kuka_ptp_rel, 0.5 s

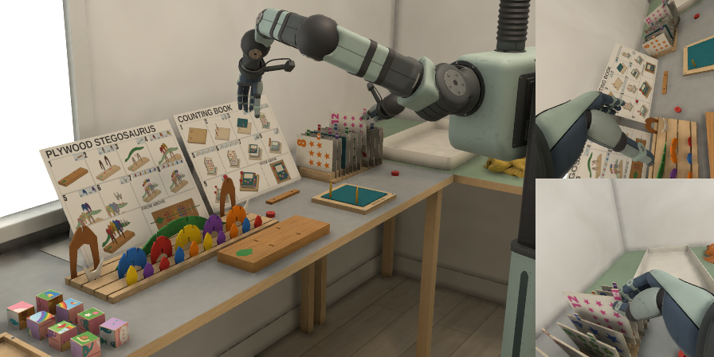R joints 80 28 83 63 25 55 14, 757 -249 189, 84 21 -50, 25 -97 1, 0, tips 13 33 104, 20 44 105, 5 43 104, -8 35 48. L joints 148 61 36 92 50 -22 -79, 530 372 325, 0 0 -100, -91 41 1, 81, tips 13 10 103, 18 -89 104, 3 -89 105, -11 -90 102. Torso joints 748. Base. Camera -914 1408 694, 76 -57 -30, -60 -80 0

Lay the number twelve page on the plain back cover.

R: PTP_REL {A1 6.71, A2 3.71, A3 10.55, A4 7.03, A5 15.77, A6 2.21, A7 2.04}
R: SET_ring({ring_x 0.0, ring_y 0.9, ring_z -0.9})
L: PTP_REL {A1 0.05, A2 0.02, A3 0.00, A4 0.06, A5 0.03, A6 0.02, A7 0.01}
